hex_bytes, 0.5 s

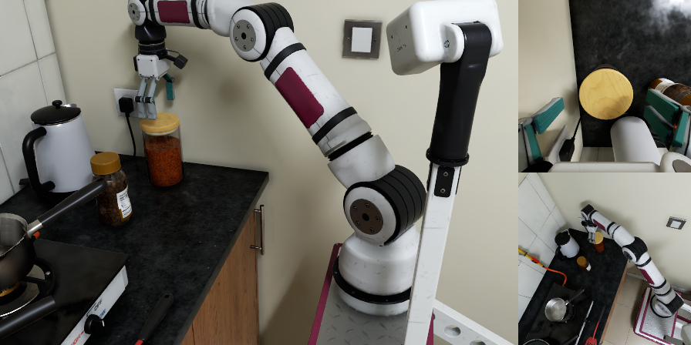R -261 476 1203, 1 100 1, -28 1 -96, 120. Camera 685, -1 48 87, 100 2 0

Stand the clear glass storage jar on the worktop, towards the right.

7B98158FA800800800000
